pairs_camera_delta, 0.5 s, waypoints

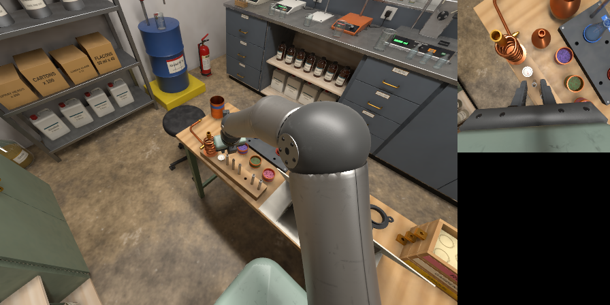R -7 -13 788, -10 31 95, 96 -24 17, 26. Base. Head 46 53. Camera 766, 0 -60 -80

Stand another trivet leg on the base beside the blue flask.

position x=+0 y=+37 z=+49 | base forward=+0 left=+0 turn_left=+0.0
